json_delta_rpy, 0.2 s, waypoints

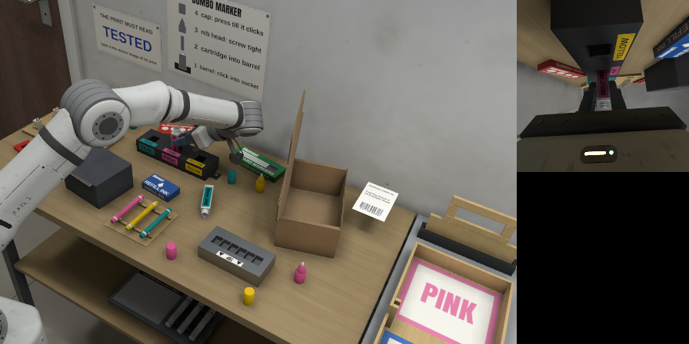R 642 -216 72, 17 79 -59, -98 21 0, 21. Base. Camera -328 -614 819, 77 15 -63, 26 -96 9

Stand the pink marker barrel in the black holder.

{"arm": {"position": {"x": 0.2, "y": 0.0, "z": -7.1}, "rotation": {"roll": 0.0, "pitch": 0.5, "yaw": 0.5}, "grip": 0.00}}
